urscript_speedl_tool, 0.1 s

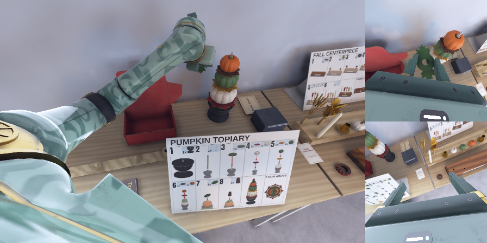R 597 267 207, -1 76 64, 100 0 3, 110. L 57 327 542, 21 69 69, 96 0 -29, 41. Base. Head 33 50. Camera 1476, 0 77 64, 100 0 0

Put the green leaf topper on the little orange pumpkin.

speedl(in_tool([0.000, 0.000, 0.000, 0.00, 0.00, 0.00]), a=5) # right
rq_move(1) # right
speedl(in_tool([0.113, 0.114, 0.012, -0.04, -0.01, 0.03]), a=5) # left
rq_move(183) # left
set_base([0.000, 0.000, 0.00])
set_head([0.00, 0.00])
